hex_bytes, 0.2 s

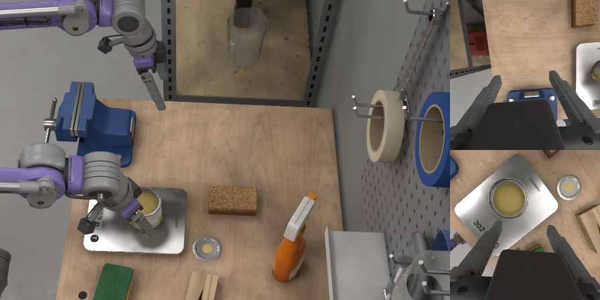R -119 1279 754, 20 96 21, 71 1 -70, 74. L -81 1217 1052, 26 97 0, -1 0 -100, 80. Camera 1396, 4 81 59, 100 -5 0

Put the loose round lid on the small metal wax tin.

8FB9088257877D19BC00080080080080080080000A
